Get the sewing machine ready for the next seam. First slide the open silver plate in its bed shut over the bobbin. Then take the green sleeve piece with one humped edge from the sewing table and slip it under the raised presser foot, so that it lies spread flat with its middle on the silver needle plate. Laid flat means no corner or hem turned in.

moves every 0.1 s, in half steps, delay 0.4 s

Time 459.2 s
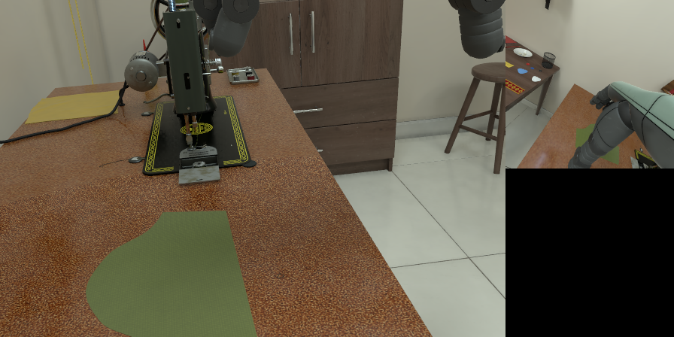C525 R514512317491599491401491495115t519487648i527625649m505626650r484626645e590527360

hold
R495506511497508503500t500503501i500496501m500496500r500496500
R484518531495520509500t500507501i500493501m500493500r500493500
R474528550492532514500t500510501i500490501m500490500r500490500
R467536563488540519500t500511500i500490500m500489500r500489500
R463538570486544520500t500511500i500490500m500489500r500489500
R462540572488546521500t500511500i500490500m500489500r500489500
R462540569488546521500t500511500i500490500m500489500r500489500
R463542567488546521500t500511500i500490500m500489500r500489500
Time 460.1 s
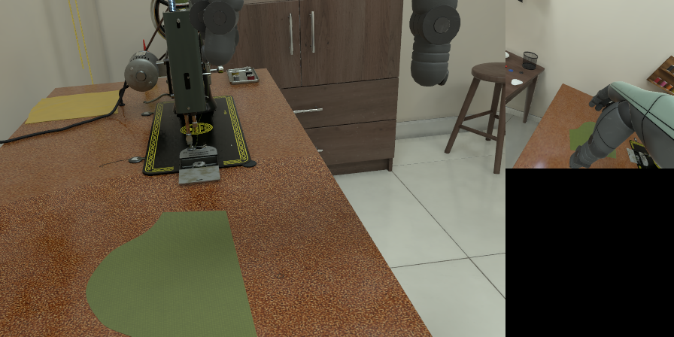C525 R509517325482598488402484514102t520496649i527616650m505617650r484618645e594531364

R462542569488546521500t500511500i500490500m500489500r500489500
R462542569486546520500t500510500i500490500m500489500r500489500
R462540566486546520500t500510500i500489500m500489500r500489500
R462540566489546520500t500509500i500489500m500489500r500489500
R462540566489546520500t500509500i500494500m500495500r500495500
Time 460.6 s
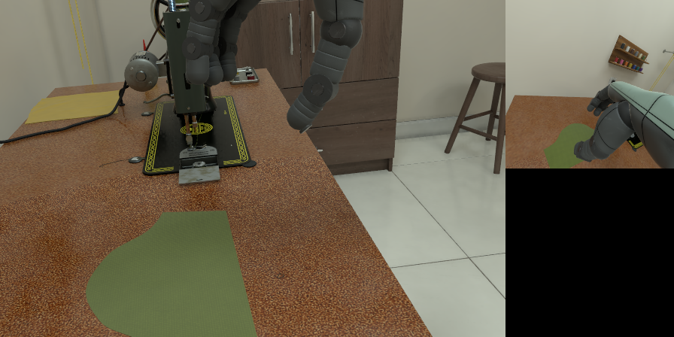C525 R498528345458590489423470556069t520512649i527600650m505600650r484600645e603540373

R460540565488546521500t500502500i500495500m500496500r500496500
R459542566488546521500t500503500m500498500
R459544569486546520500t500501499i500496499
R462548572488544519500t500508498i500495498m500497499
R463548570489540517500t500501500i500500499m500499500
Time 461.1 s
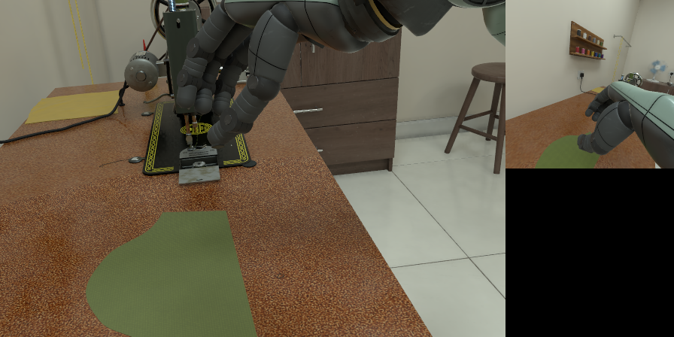C525 R487538364439579501460468586040t520526649i527586650m505586650r484586645e604542378

R468552569490534516500i500502500m500501500
R472552567492528512500i500503501m500501500
R477554567495522509500m500501500
R483554564496514507500
R488548553497508503500
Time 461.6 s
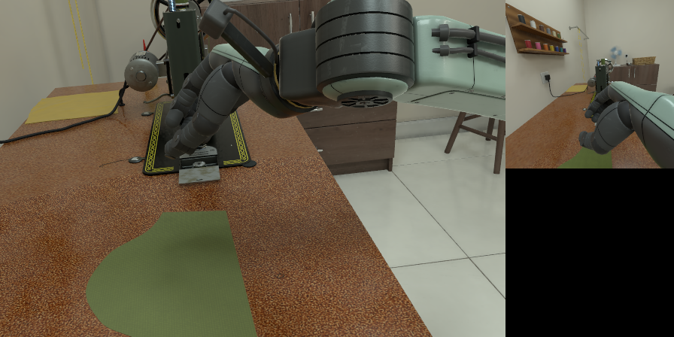C525 R475551384429568520504475597033t520530648i527581649m505583650r484584645e596538378

R494536538
R496522521
R500510508
hold
hold
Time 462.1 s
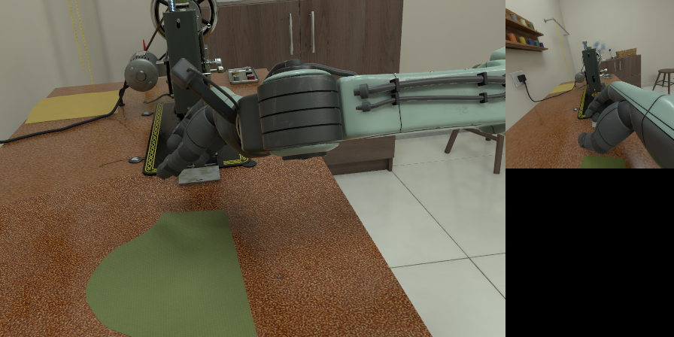C525 R471565401429564528520480596037t519528649i527584650m505584650r484584645e590535382

hold
R500502500
R500506500
R501510501
R500510503
R500510503
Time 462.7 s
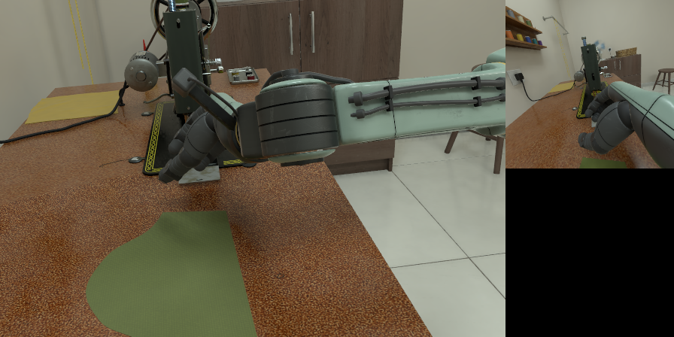C525 R470567403429565528520480596037t519528649i527584650m505584650r484584645e590535384

R500510500
R500510500
R500510500
R500510503
R500510503
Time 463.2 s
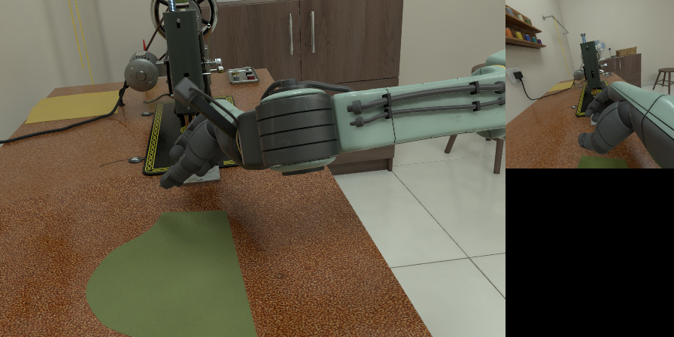C525 R470570404429564528520480596037t519528649i527584650m505584650r484584645e589535384

R501510501
R501510501
R500512500
R500512500
R501510501
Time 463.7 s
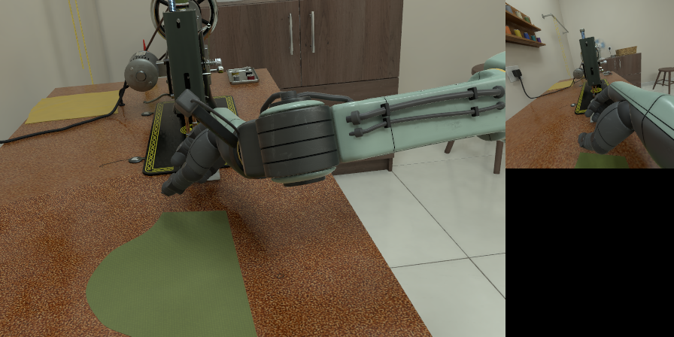C525 R470573404429564528520480596037t519528649i527584650m505584650r484584645e589535384

R501510501
R500510503
R500500500
hold
hold
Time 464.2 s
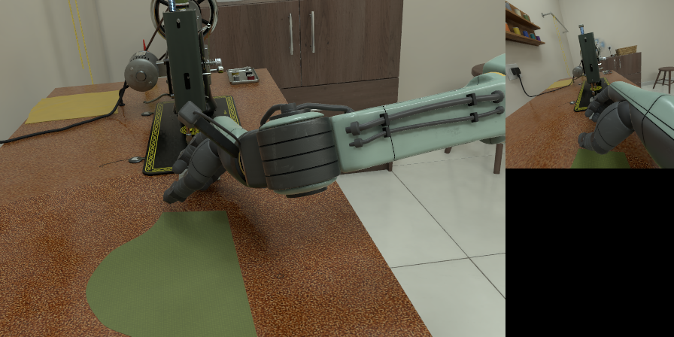C525 R471576404429564528520480596037t519528649i527584650m505584650r484584645e589535384

hold
R500500500
hold
R499500504
R498500520
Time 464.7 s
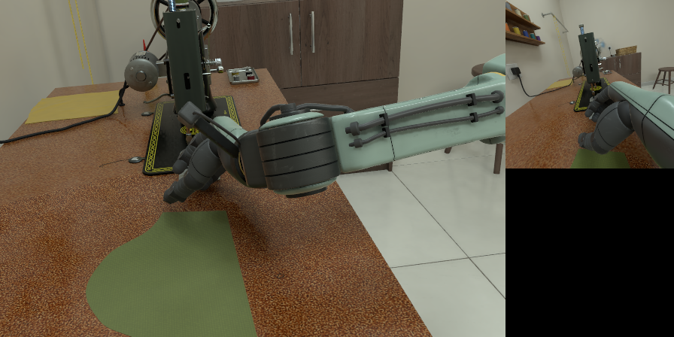C525 R471576404429565528520480596037t519528649i527584650m505584650r484584645e589535384

R497500535r499501500
R495500543499500501500
R494502544
R495502543
R495502540
R496502533
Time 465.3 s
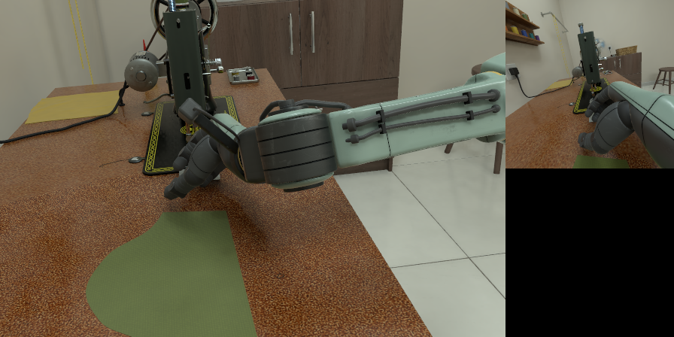C525 R470576408429565528520480596037t519528649i527584650m505584650r484584645e589535386

R498502526
R498502520r500502501
R498502517
hold
Rr499506502
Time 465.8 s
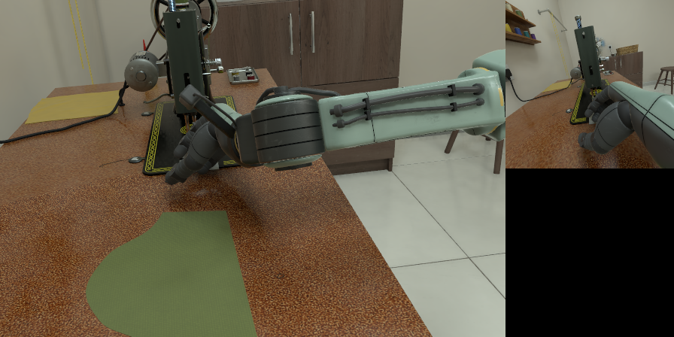C525 R469575419429564528520481596037t519528649i527584650m505584650r484584645e590536390

Rr499507502
Rr499508502
R500502500t500502500i500498500m500498500r499502502
R505488477499498499500t500505500i500495500m500495500r500499501
R510476455498496493500t500505500
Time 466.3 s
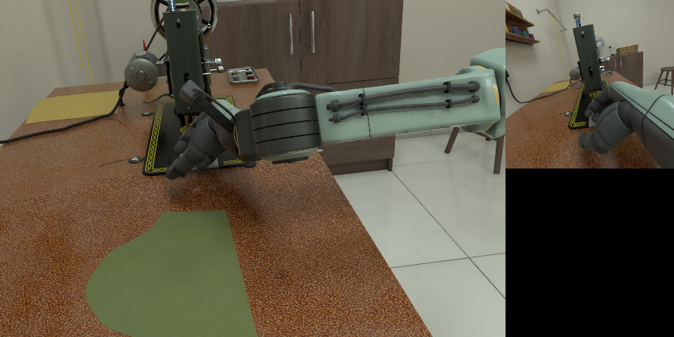C525 R469575422429564528520481596037t519528649i527584650m505584650r484580644e590537392

R510476440495492476500t500501500i501500500m500501500r500497499
R508488436492488459500t500507498i500497499m500499499
R506496439489484451500t500501500i500499500m500498500r500499500
R504502443488484449500t500505499i500497500m500498500
R503504445488484449500t501510498i500494499m500497500
R503504445488484449500t502519494i500489497m500495498
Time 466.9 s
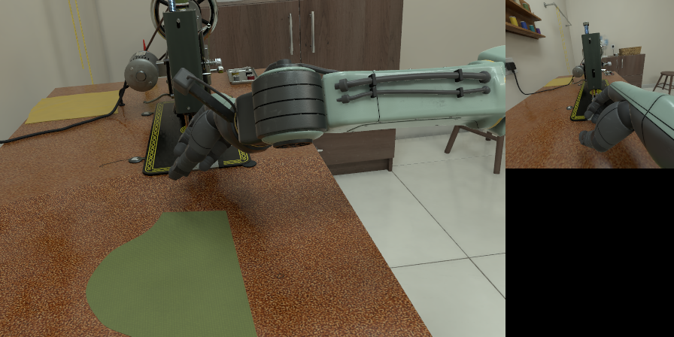C525 R471572412437574523514481597029t520532649i528580650m505581650r484579645e590537389

R503504448489486451500t500499500i499500500m500499500
R503506453489486454500t499490503i500505502m500501501
R503504462491488463500
R502502474494492478500i500503501
R501500487497496489500
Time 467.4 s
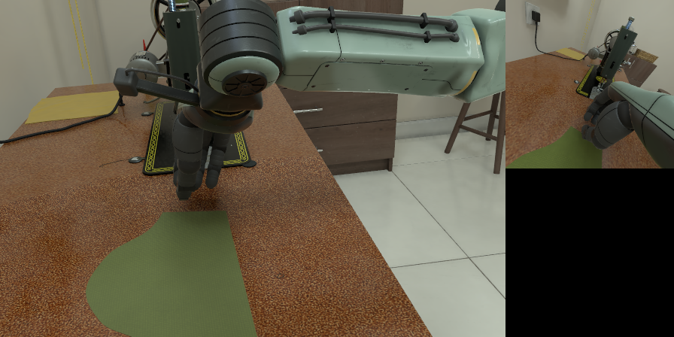C525 R474574395476597507492491599006t521548645i527571648m505576648r484579645e579527384

hold
hold
hold
hold
R500510500
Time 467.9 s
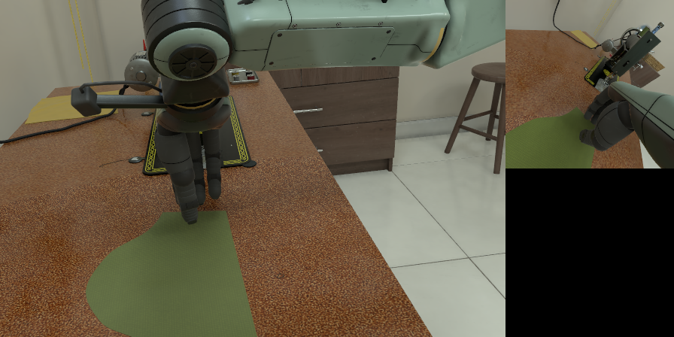C525 R476575387500600500484500599024t519535649i527577650m505578650r484579645e568514380

R500520500
R501524499
R500520497
R500512500
hold
hold
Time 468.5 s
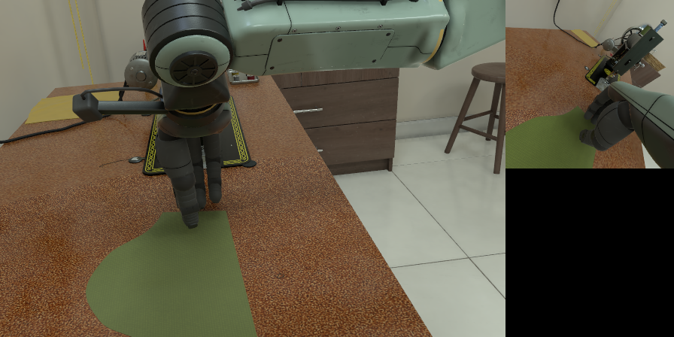C525 R476577387500600500484500599024t519534649i527577650m505578650r484579645e568514380

R500506500i501501500
hold
Rt501503500i500498500m500498500r500498500
Rt500506500i500495500m500495500r500495500
hold
R501508501t500506500i500494500m500495500r500495500
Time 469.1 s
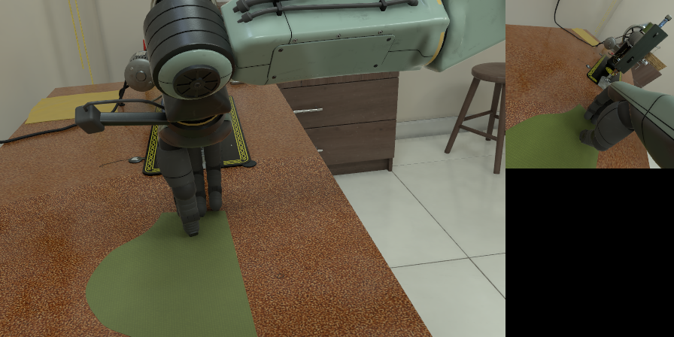C525 R475579387500600500484500599024t519534649i528578650m505578650r484579645e567514380

Rt500506500i500495500m500495500r500495500
Ri500494500m500495500r500495500
Rt500506500i500494500m500495500r500495500
Rt500507500i500494500m500495500r500495500
Ri500494500m500495500r500495500
R501508501t501508499i500494499m500495500r500495500
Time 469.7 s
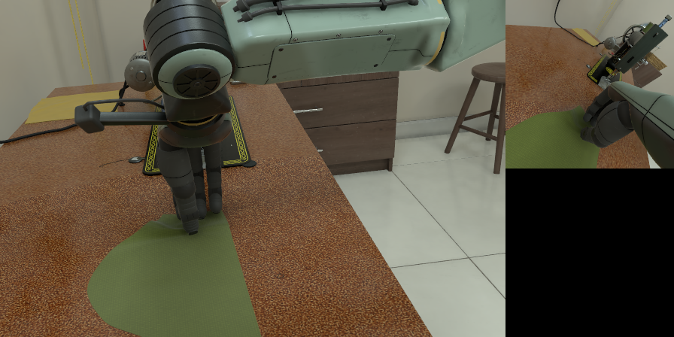C525 R475579387499600500484500599012t519540649i527571650m505571650r484572645e567514380

Rt501508499i500494499m500495500r500495500
Rt501508499m500494500r500495500
Rt501509498m500498499r500495500
R501508501t502518494i499491496m500496497
Rt503526490i498486494m501494496
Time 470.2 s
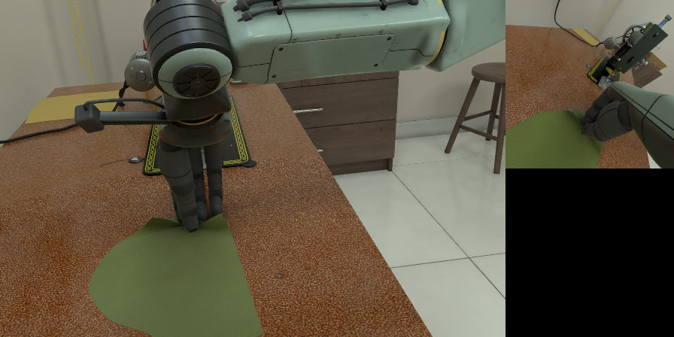C525 R475579387499600499484500599000t519546650i527563651m505564650r484564646e567514380

Rt503526490i498485494
R501504501
Rm500495498
hold
hold
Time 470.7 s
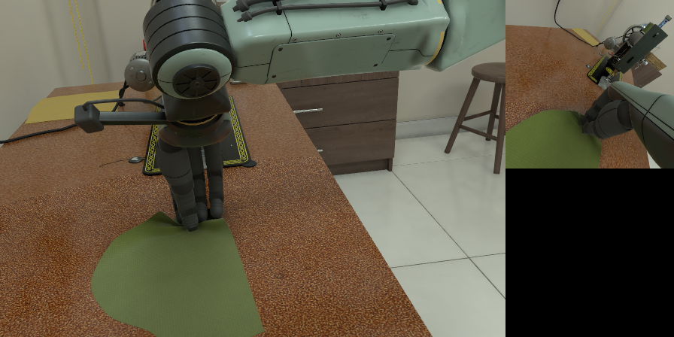C525 R475579387500600500484500599000t518552649i527561650m505559649r484558646e567514380

R500498500
R503482503501500501500
R506470506502500504500
R513472512503498511500
R520480519506496520500i500485494
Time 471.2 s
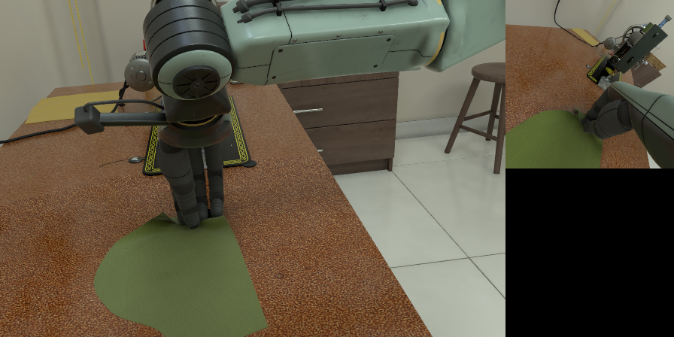C525 R475579387500600500484500599000t517552649i526562651m505559649r484558646e567514380

R526486525509496522500
R529488528509496525500
R526490525509498525500t502498500i499501499m500503500r500504500
R520492519507498518500
R512494511504498510500
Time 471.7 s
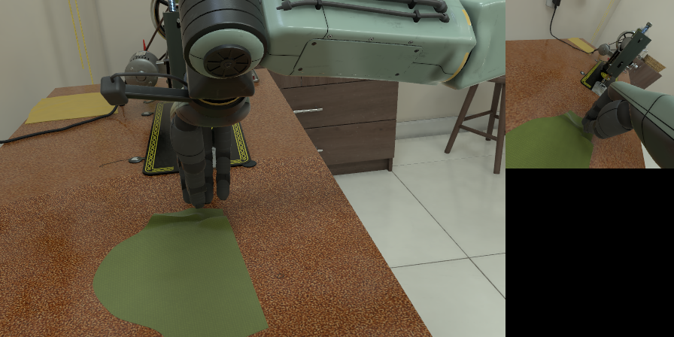C525 R478573390489599503482495598000t518552649i527561650m505559649r484558646e575523382

R506500506502500504500t502506498i500495499m500499500
Rt502504499i500497500m500499500
Rt501503499i500497499
Rt501501499i500499499
hold
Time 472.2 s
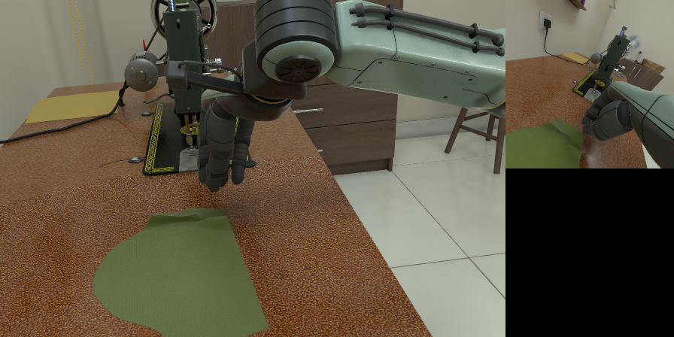C525 R483570396473596509481486597000t518550649i527563650m505562649r484562646e590535385

Rt501503499i500498499
Rt501504499
R494500497500500497500t501502500i500499500m500501500r500502500
R487502490498498490500t501495500i500505500m500506500r500507500
R478502485495498485500t501487500i500511501m500510500r500512500
R471504478494498478500t501485501i500513501m500515501r500515500
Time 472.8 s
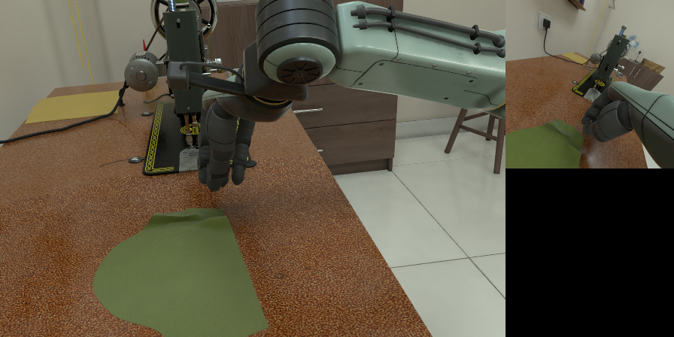C525 R483570396473596509482486597000t518550648i528563650m505561649r484562646e590536385

R468504475492496476500t501487500i500512500r500509500
R470502477492496476500t501494500i499506499m500507500r500506500
R477502481494496480500r500502500
R483500486495498487500
R490500490497498492500
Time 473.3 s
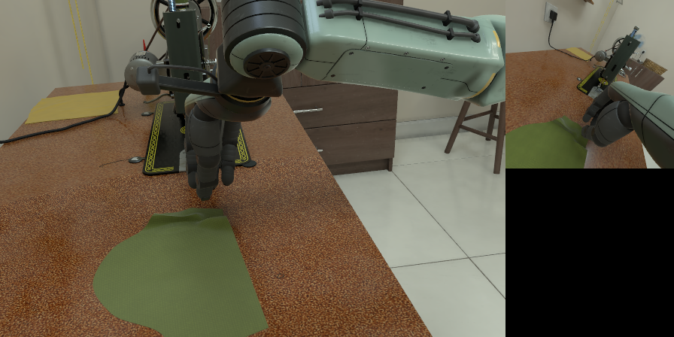C525 R479571392484598506479491597012t519540648i528572651m505571650r484573646e581529383

hold
hold
hold
R500520500
R500538500
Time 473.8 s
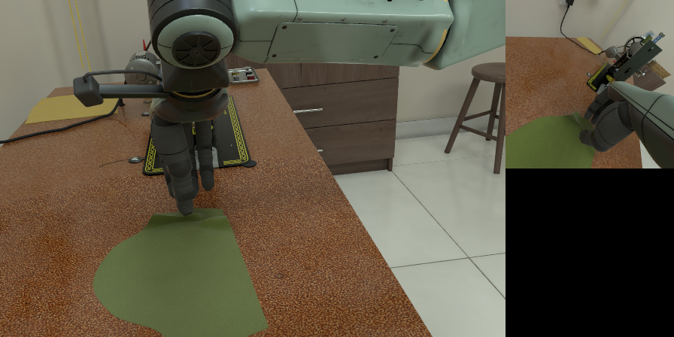C525 R474572388500600501476499597025t520534648i527578650m505578650r484579646e569516381

R500538500
R497526500
R500512500
hold
Ri501500500
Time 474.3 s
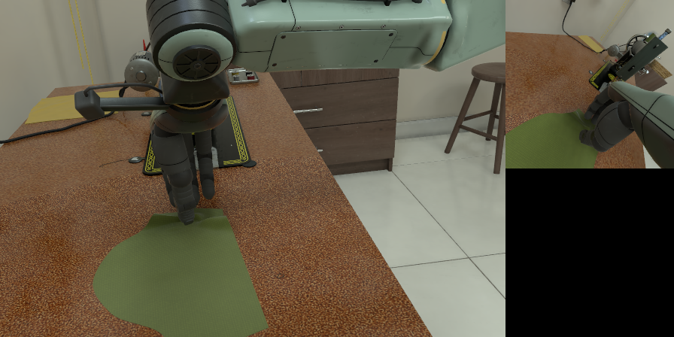C525 R474576387500600501475499597025t520534648i527578650m505578650r484579646e569515381

R500506500
hold
hold
Ri500499500m500499500r500498500
Rt500504500i500496500m500495500r500495500
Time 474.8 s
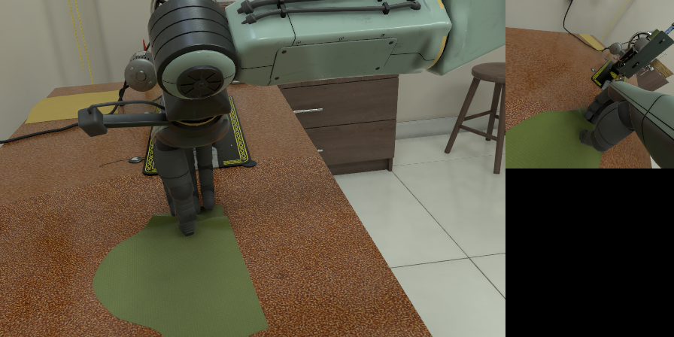C525 R474579387500600500475499597024t520534648i527578650m505578650r484579646e568515381

Rr500495500
Ri500496500m500495500r500495500
Rt500504500i500496500m500495500r500495500
Rt500504500i500496500m500495500r500495500
Rt500504500i500496500m500495500r500494500
Rt500505500i500496500m500495500r500494500
Rt500505500i500496500m500495500r500494500
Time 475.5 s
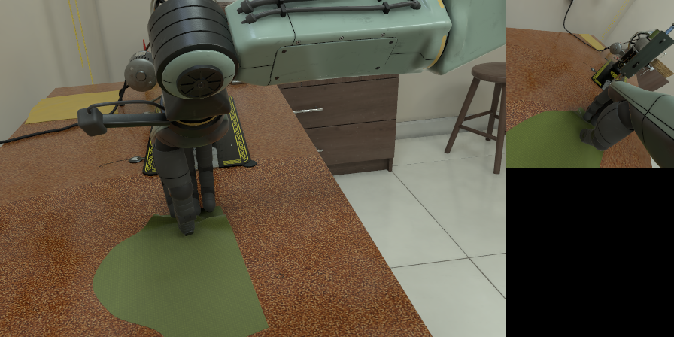C525 R474579387500600500475500597018t519537648i528574650m505573650r484574646e568515381

Rt500506500i500496500m500495500r500494500
Rt500506500i500495500m500495500r500494500
Rt500507500i500495500m500495500r500495500
Rt500507499i500495500m500495500
Rt500508500i500495500
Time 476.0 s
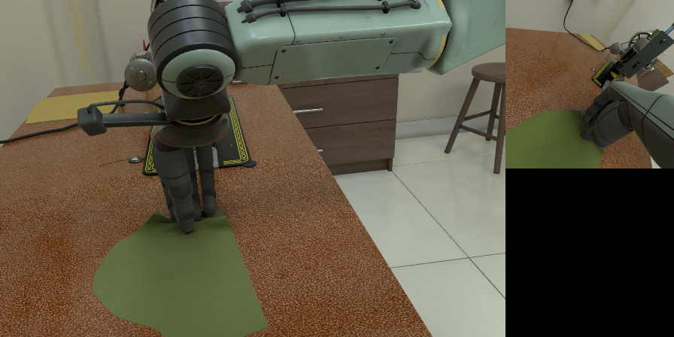C525 R474579387500600500475500597007t519540649i528568650m505565650r484565646e568515381

Rt500508499i500495499
Rt500509499
Rt501512496i499494498m501497498
Rt502520493i499490496m501495497
Rt503527489i498487494m501493496
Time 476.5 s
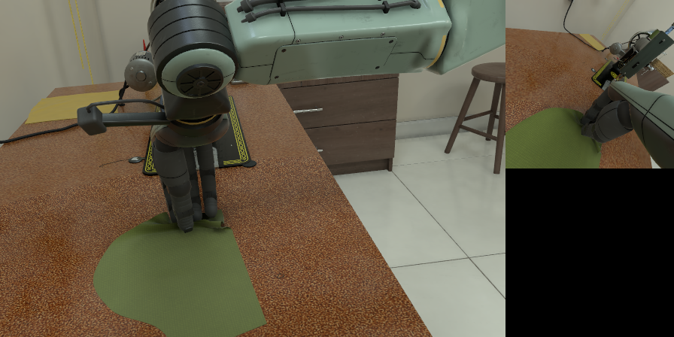C525 R474579387499600500475500597000t519545650i528562651m505559651r484558646e568515381

hold
Ri498486494
hold
hold
Rt503525491
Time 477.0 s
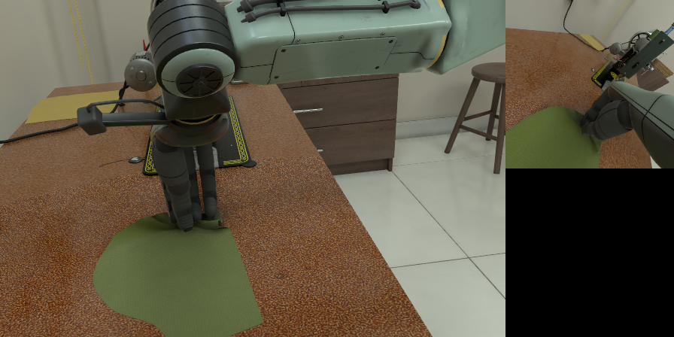C525 R473579387499600500475500597000t519547650i527561650m505559650r484558646e568515381

R501492501500500500500
R504476504
R510470510503502508500
R520476517506502517500
R527484521508500521500
R529486525509500525500
R530488526509500525500
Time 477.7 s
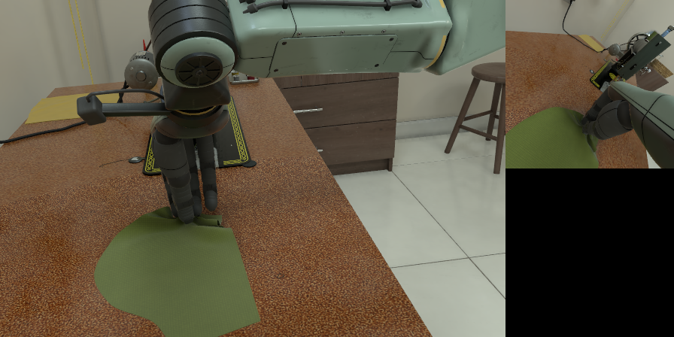C525 R474576388498600500475499597000t518549649i526562651m505559650r484558646e569516381

R526490522508500521500
R516494515505500515500
R507498507
hold
R500500500
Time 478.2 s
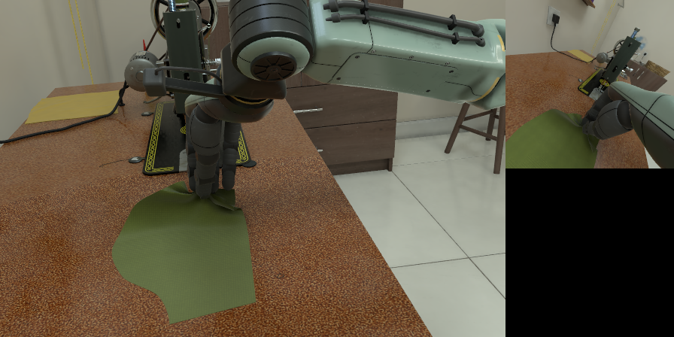C525 R480571394477597508477487597000t518549649i526562651m505559650r484558646e585532384

hold
R506498506501502501500
R520494522504502507500
R539490540505500513500
R554488554505500515500
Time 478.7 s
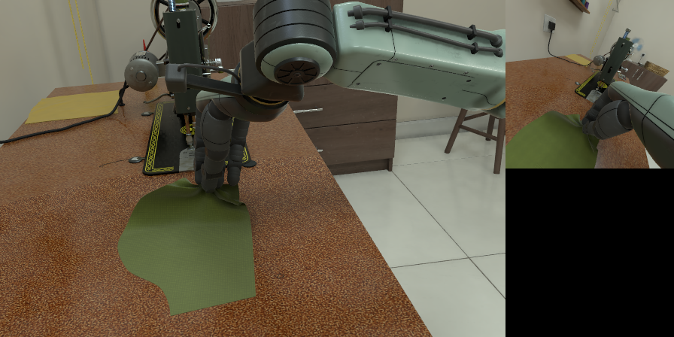C525 R482570396473596509478485596000t518549649i526562651m505559650r484558646e590535386

R558486561506500517500
R552488564506498514500
R547492567506496511500
R541496567506492506500
R535500567507490501500
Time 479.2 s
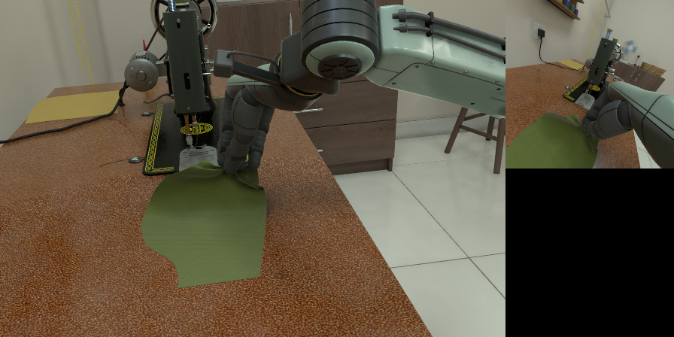C525 R491568405464592512480479596000t518550649i526562651m505559650r484558646e600542390

R527504567506490497500
R521508565504490493500
R510512559503490486500
R500520555498490479500
R491524553495492476500
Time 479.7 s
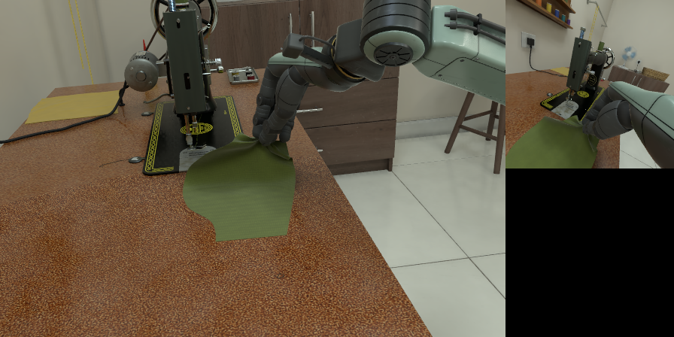C525 R502566424457589514475473593000t518550649i526562651m505559650r484558646e618550398

R490526548494496475500
R488524541494498472500
R487524534492498470500
R488522527491498472500
R491520521494500475500
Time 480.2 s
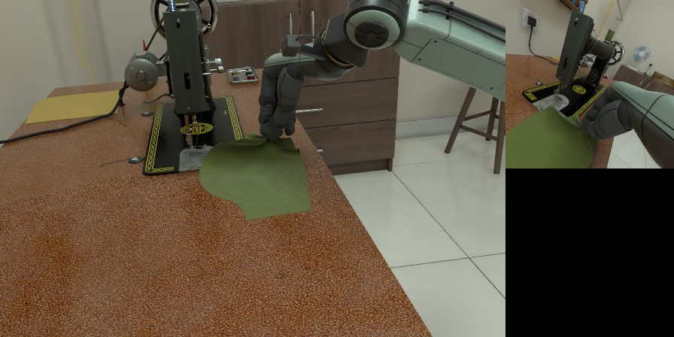C525 R504571439472596509462480591000t518550649i526562650m505559650r484558646e618550403

R493518516495500482500
R496514510497500492500
R500510506
hold
R500508500
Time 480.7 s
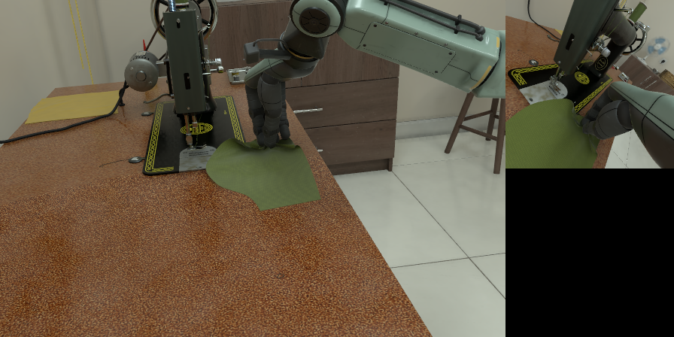C525 R502578447497600502458497591000t518550649i526561650m505559650r484558646e603544408

hold
Rt504522491i500486495m501494497r500501500
Rt503509496i501497499m500504500r499509501
Rt502489499i501513501m500514500r500519502
Rt502481500i501527501m500526501r499531502
Rt502476501i501527500m501524501r501523500
